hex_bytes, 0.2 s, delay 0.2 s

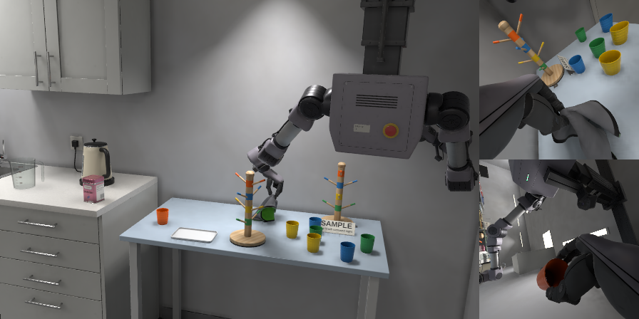R 730 279 1880, -81 12 57, -45 -75 -48, 50, tips 14 13 124, 23 78 125, 5 78 125, -12 43 56, -28 41 50. L 193 640 2032, 0 100 0, -98 0 18, 0, tips 17 -33 125, 21 -50 126, 5 -44 125, -12 -43 56, -28 -40 51. Base. Camera 1568, 1 22 98, 100 -3 0

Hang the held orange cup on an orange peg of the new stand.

800800800800800800A358008008008008008008008008008008008008008008007FA6DF8EF800800800FF4800800800800800800800800800800800800800800800800800800
